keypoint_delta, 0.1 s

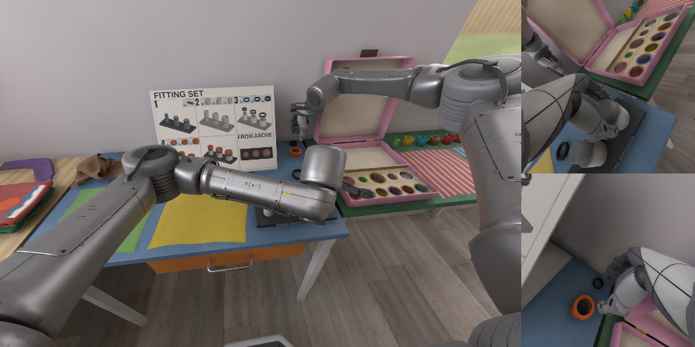R 154 412 696, 0 100 0, -14 0 99, 49, tips 13 18 134, 26 84 135, 7 84 135, -11 43 71. L 174 439 372, 0 100 1, -38 1 -93, 41, tips 14 -21 134, 26 -79 135, 7 -76 135, -11 -47 60. Base. Head -8 42. Camera 1249, 0 67 74, 100 0 0

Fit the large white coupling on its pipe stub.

R500500500501500496500501505t500500500i500501500m500501500r500500500 L500505499505500514494500486t499468491i497518496m500512496r500500500 E501500
